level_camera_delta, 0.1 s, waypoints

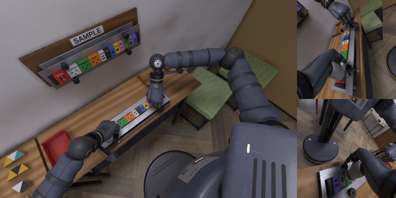R 40 646 325, 1 100 0, -7 0 -100, 6, tips 15 33 124, 16 64 125, 7 44 64, -10 41 57, -21 41 52. L -165 646 163, 0 100 0, -40 0 -91, 8, tips 16 -31 124, 15 -63 125, 7 -44 64, -10 -41 57, -22 -41 51. Base. Camera 711, -1 88 48, 100 2 0

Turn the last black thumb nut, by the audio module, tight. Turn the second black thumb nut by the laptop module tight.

R500499501501580501494t503528488i504471487m500501498r499502499l500501498 L500500500500589500492t502472488i506531486m500499498r500499499l500499499 B500500500
